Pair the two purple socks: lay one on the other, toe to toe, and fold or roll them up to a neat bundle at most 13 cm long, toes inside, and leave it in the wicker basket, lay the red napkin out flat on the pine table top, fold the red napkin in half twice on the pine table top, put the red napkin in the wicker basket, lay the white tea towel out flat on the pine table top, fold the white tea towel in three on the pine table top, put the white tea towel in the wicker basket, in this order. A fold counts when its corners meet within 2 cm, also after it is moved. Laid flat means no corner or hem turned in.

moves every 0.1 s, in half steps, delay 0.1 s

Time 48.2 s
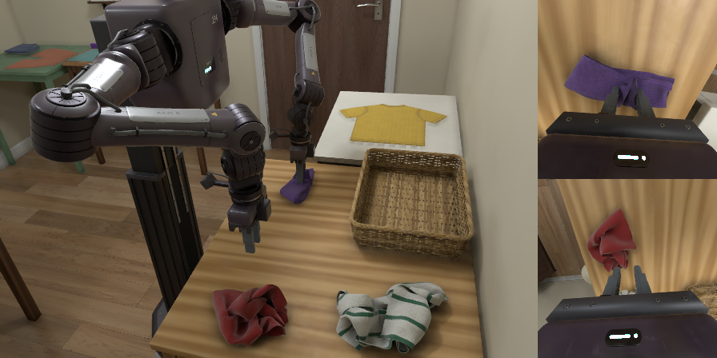C533 R481660432500600501531499595024e420565400 L515700557498600492525508596030e524583621

L505488526
L505478532
L505466524
L501454506
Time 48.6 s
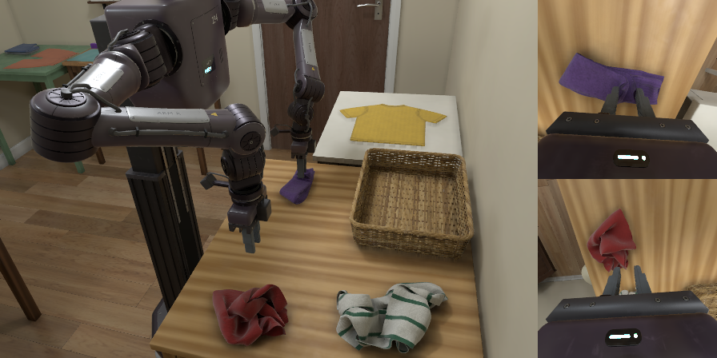C533 R481660432500600501531499595024e420565400 L516697562498600492525508596030e521581627

L495450476
L488454447
L482466425e545502433
L475480412500500500504e551510412
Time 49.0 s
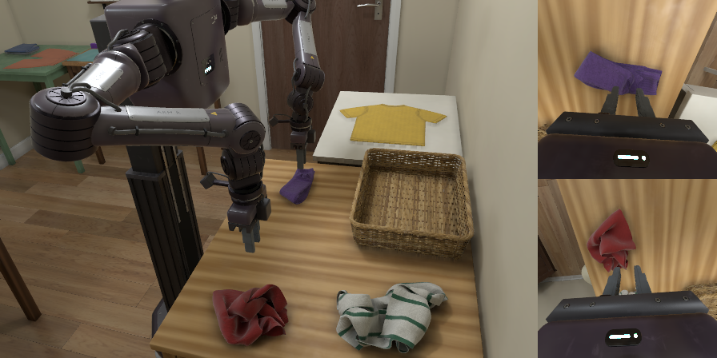C533 R481660432500600500531500595024e420565400 L515687557498600492525508596030e522578626

L470494411
L467504415
L469506433
L477504454
